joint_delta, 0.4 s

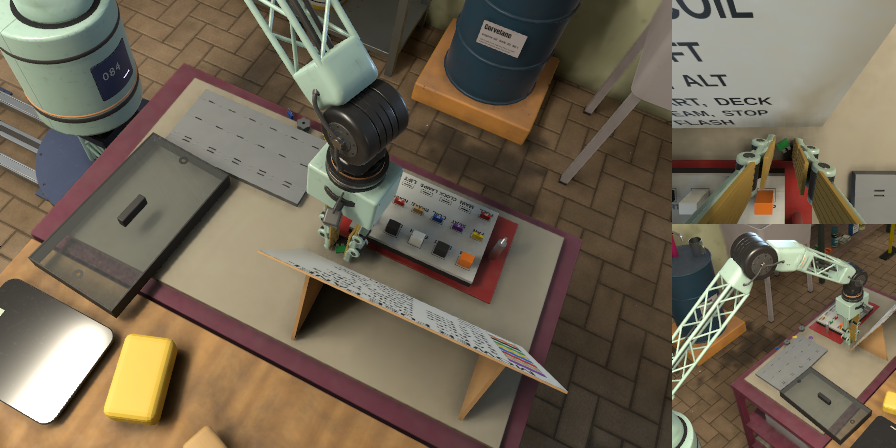R joints 17 45 82 0 53 -100, 886 -258 896, 0 0 -100, -99 12 0, 29. Torso joints 26. Base. Camera 1022 -716 1800, -16 47 -87, 89 44 8

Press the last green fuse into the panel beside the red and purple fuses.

R501498504500497494490 B500500500
